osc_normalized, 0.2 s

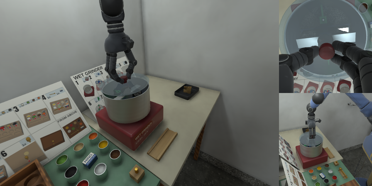R 720 -125 1087, 0 -1 -100, -14 99 -1, 22, tips 0 -23 176, 15 22 178, -15 22 177. Base. Camera 233 76 1303, 75 -42 -51, -53 -84 -9

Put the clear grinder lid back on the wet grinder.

[0.000, 0.001, -0.007, 0.000, 0.000, 0.000, 0.90, 0.000, 0.000, 0.000, 0.000, 0.000, 0.000, 0.000, 0.000, 0.000, 0.000, 0.000, 0.000]
